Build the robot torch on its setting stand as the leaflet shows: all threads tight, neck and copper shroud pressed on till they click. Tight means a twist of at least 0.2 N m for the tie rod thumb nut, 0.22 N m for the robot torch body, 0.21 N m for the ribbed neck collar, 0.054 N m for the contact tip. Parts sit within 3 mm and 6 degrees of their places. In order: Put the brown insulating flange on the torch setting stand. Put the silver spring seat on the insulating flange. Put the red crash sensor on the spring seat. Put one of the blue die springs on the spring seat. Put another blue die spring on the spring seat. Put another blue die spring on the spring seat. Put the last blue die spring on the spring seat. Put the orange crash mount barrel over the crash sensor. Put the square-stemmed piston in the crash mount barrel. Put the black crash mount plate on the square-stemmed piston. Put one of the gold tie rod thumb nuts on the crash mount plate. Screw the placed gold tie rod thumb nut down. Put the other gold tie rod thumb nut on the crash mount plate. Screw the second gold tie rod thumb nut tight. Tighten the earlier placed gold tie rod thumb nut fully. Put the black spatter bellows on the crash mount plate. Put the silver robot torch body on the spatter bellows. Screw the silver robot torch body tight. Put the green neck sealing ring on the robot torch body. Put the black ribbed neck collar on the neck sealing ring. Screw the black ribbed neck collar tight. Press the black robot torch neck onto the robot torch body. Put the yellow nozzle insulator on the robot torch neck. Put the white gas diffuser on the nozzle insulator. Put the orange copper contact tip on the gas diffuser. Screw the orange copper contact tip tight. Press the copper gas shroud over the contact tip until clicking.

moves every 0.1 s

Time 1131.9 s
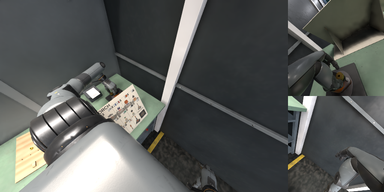C551 R577677244500600500564500577096t517487622i529606623m506607625r482607621e521603151 L433660384503600500408503538022t517482624i525432625m506456575r487459566e413583314 E540552

L494500509t500489499
L480500512t501489499
L483500506t501495499
L492500496t500502500
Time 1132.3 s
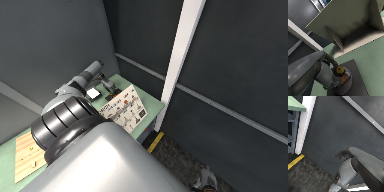C551 R577677244500600500564500577096t517487622i529606623m506607625r482607621e521603151 L428660388504600500408504538013t517472623i526429626m506456575r487459566e418583320 E540552

R499500500 L493500492
L492500492t500503500i500504499
L490500494
L491500496i499507498
